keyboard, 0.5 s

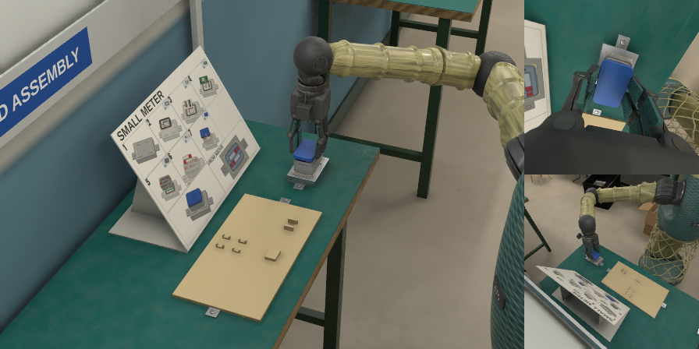R 96 1053 1595, -2 100 0, 92 2 -39, 48. Camera 1936, -1 58 81, 100 1 0

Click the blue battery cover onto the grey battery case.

> d1 f2 w2 l1 x11
